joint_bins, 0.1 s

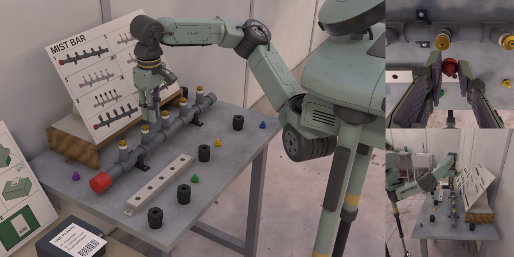R joints 37 117 -71 100 -59 103 -109, 640 152 158, -1 -1 -100, 0 -100 1, 20. Torso joints 577. Base. Camera -69 1019 798, 47 -71 -53, -83 -55 0

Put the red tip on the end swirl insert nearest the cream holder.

112 126 126 116 123 133 132 23 128 128 128 128
